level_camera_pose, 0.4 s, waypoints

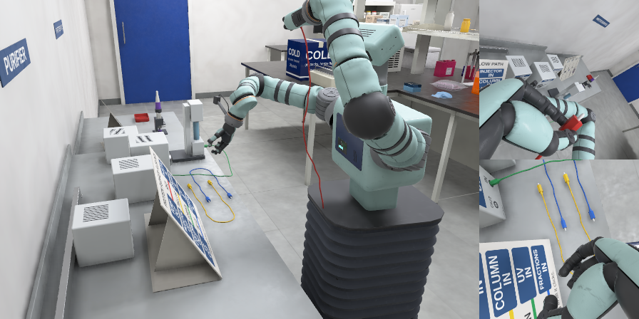R -96 470 1187, -69 53 -49, 20 79 57, 16, tips 14 19 91, 14 59 91, 5 36 62. L 158 55 1073, 28 16 95, 88 -43 -19, 2, tips 14 -30 104, 13 -50 105, 6 -38 53. Base. Camera 1582, 0 39 92, 100 -1 0
R476618547431553451520579557016t500500500i500500500m500500500 L539514518528516595588457481002t500500500i500500500m500500500 B500500500

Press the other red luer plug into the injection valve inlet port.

L536504519528515595589458481000t502487495i503515494
